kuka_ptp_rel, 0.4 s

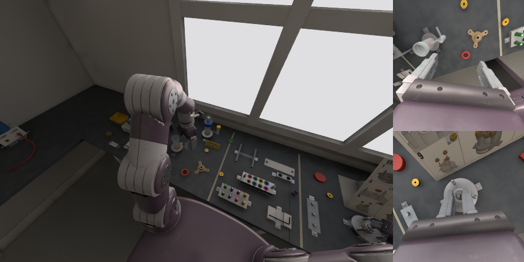R joints 60 55 11 75 55 25 89, 415 -642 84, 49 -15 -86, -28 -96 1, 20. L joints 12 11 16 111 0 42 135, 392 258 222, -1 0 -100, -54 -84 0, 94. Torso joints 780. Base. Camera 13 32 794, 60 28 -75, 42 -91 0

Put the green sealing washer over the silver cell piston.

R: PTP_REL {A1 0.02, A2 -0.63, A3 -0.12, A4 0.52, A5 -0.38, A6 0.13, A7 0.40}
R: GRIP(26.3)
L: PTP_REL {A1 0.06, A2 0.01, A3 0.02, A4 0.01, A5 0.02, A6 -0.03, A7 -0.08}
